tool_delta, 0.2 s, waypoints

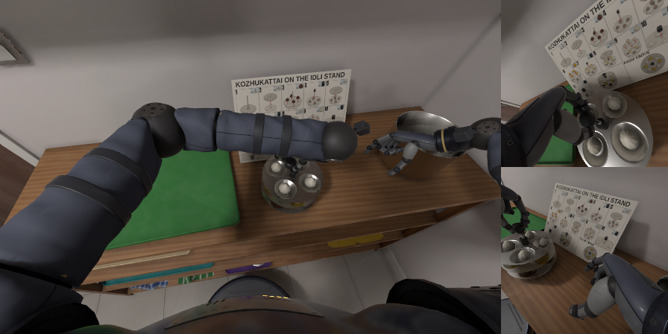R 392 489 365, -45 87 -22, -44 0 90, 52, tips 15 1 124, 15 92 126, 6 44 74, -9 40 66, -21 39 60. L 116 463 342, 0 100 0, 46 0 -89, 27, tips 15 -25 124, 24 -66 125, 6 -67 125, -10 -43 56, -22 -42 51. Base. Head -3 55. Camera 640, 0 82 57, 100 0 0

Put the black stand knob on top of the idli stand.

R501500500500500500501t499500500i500500500m500500500r500500500l500500500 L511510497500500502485t501485496i499508498m500507498r500500500l500500500 B500500500
